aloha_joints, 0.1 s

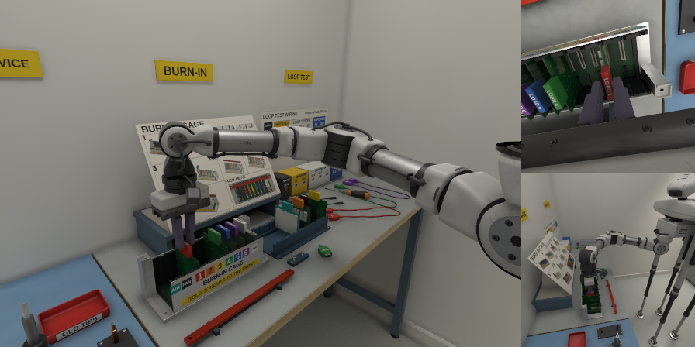R joints 22 97 -86 86 -83 94 -115, 773 205 989, 0 0 -100, 2 100 0, 15. Torso joints 656. Base. Camera 272 482 1311, 67 -68 -29, -71 -70 1
[0.385, 1.690, -1.503, 1.494, -1.457, 1.647, -2.006, 0.14, 0.656, 0.000, 0.000, 0.000]

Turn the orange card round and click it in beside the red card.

[0.402, 1.737, -1.461, 1.485, -1.414, 1.693, -2.023, 0.14, 0.656, 0.000, 0.000, 0.000]
